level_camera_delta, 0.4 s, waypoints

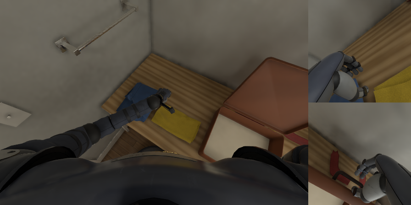R 679 349 345, -22 90 -37, 47 43 77, 25, tips 15 27 124, 24 67 125, 6 67 125, -10 40 66, -21 39 59. L 80 682 372, 11 98 17, -52 20 -83, 36, tips 15 -21 124, 21 -73 125, 4 -73 125, -13 -73 122, -28 -75 109. Base. Head 0 63. Camera 1589, 0 89 45, 100 0 0

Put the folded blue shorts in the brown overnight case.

R472466480515495492504t500498500i500501500m500501500r500500500l500500500 L500500500500500500499t500500500i500501500m500501500r500500500l500500500 B500500500
